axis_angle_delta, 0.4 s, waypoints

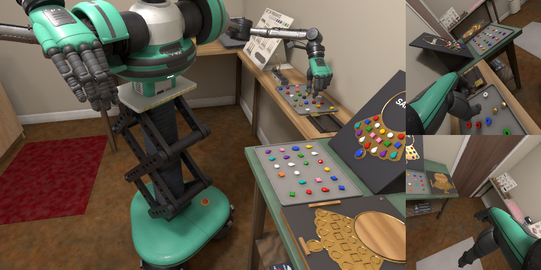R 342 -377 1155, 0 0 -100, 100 0 0, 96, tips 15 -12 123, 21 106 124, 4 106 125, -13 107 122, -28 104 102. L 411 443 874, -1 -6 -100, -76 65 -3, 15, tips 15 -26 124, 15 -68 125, 6 -44 74, -10 -40 66, -21 -39 59. Base. Camera 780 -553 1334, -59 59 -55, 73 69 -4

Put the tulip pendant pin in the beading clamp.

right position: 0.0 0.0 0.0; rotation: 0.74 0.66 0.13 0.1
left position: 5.5 -3.9 -2.1; rotation: -0.81 0.59 0.07 14.4; gripper: 1.5; thumb: 0.0 0.1 0.0; index: -0.1 -0.1 0.0; middle: 0.0 0.0 0.0; ring: 0.0 0.0 0.0; little: 0.0 0.0 0.0
base: 0.0 0.0 0.0
